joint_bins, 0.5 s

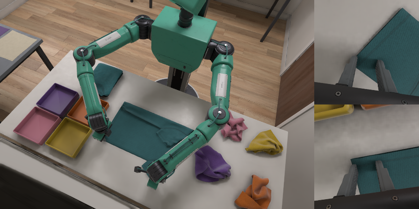R joints 90 28 -100 73 -88 81 -45, 708 -177 14, 0 -1 -100, -100 0 0, 33. L joints 86 15 -94 43 91 -84 -61, 800 178 15, 0 -1 -100, -100 -2 0, 34. Torso joints 510. Base. Camera 950 211 1049, -47 -18 -86, -41 91 4

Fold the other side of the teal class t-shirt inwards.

129 129 127 133 127 128 131 64 128 131 128 134 128 128 131 68 128 128 128 128
